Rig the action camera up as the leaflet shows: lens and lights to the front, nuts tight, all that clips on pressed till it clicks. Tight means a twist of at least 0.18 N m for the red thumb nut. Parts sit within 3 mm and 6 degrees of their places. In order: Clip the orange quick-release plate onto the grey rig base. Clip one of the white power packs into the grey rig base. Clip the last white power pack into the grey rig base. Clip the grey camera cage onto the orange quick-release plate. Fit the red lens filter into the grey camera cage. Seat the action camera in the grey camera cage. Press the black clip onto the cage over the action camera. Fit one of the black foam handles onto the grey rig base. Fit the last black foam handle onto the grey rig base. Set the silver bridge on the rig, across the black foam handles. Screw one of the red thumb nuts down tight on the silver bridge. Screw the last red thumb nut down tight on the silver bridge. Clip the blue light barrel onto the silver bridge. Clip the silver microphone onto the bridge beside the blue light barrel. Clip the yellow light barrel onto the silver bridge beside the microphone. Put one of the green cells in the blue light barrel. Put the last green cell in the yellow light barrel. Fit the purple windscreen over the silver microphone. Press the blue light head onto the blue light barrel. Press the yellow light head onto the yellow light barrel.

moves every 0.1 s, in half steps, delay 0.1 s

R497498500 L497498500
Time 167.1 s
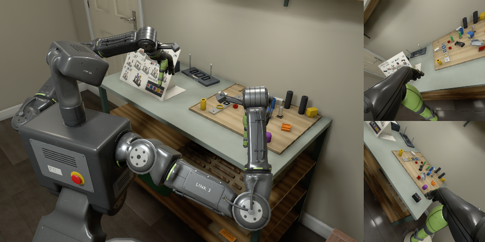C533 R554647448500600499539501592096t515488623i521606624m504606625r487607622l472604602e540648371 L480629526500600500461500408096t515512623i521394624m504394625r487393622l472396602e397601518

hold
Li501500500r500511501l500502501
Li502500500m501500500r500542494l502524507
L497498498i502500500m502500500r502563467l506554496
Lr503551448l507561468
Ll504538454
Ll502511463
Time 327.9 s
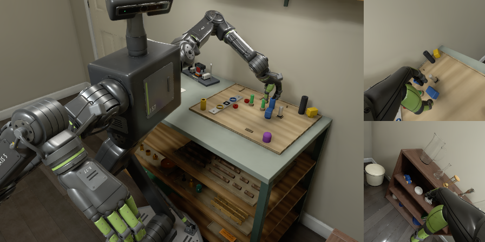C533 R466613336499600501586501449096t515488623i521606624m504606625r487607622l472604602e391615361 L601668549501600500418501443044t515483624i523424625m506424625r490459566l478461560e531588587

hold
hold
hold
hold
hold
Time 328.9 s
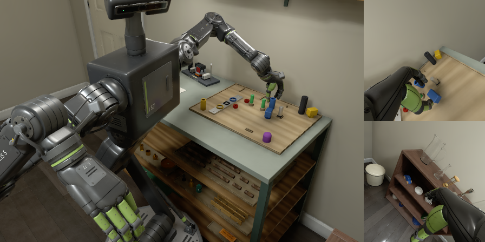C533 R465612337499600500586501449096t515488623i521606624m504606625r487607622l472604602e391615361 L606668552501600499418501443044t515483624i523424625m506424625r490459566l478461560e532591587

L623486538502500501500
L623486541
L617488539500498500500
L608490535500498500500
L578504523
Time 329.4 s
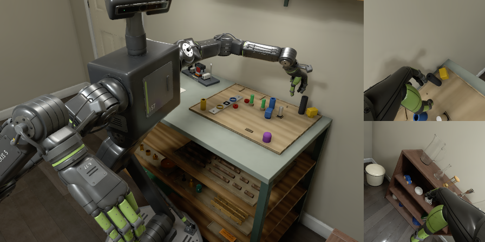C533 R466612337499600500586501449096t515488623i521606624m504606625r487607622l472604602e391615361 L638665562500600498418499443044t515483624i523424625m506424625r490459566l478461560e546614576

L544518512503500499500
L517514507
L504504502
hold
hold
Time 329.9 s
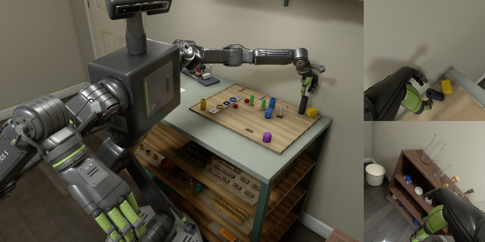C533 R466612337499600500586501449096t515488623i521606624m504606625r487607622l472604602e391615361 L650668566499600499418499443044t515483624i523424625m506424625r490459566l478461560e554621565

hold
hold
L500496500
hold
hold
hold
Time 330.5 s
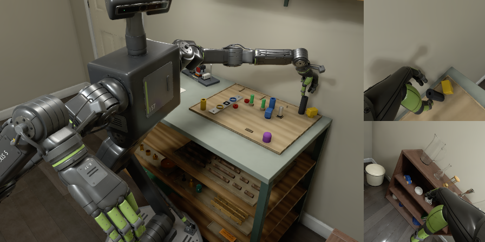C533 R466612337499600500586501449096t515488623i521606624m504606625r487607622l472604602e391615361 L650668565499600499418499443044t515483624i523424625m506424625r490459566l478461560e554621565

L496510500501500498500
L492524502
L494528503499502497500
L496526503
L497526501500500500500
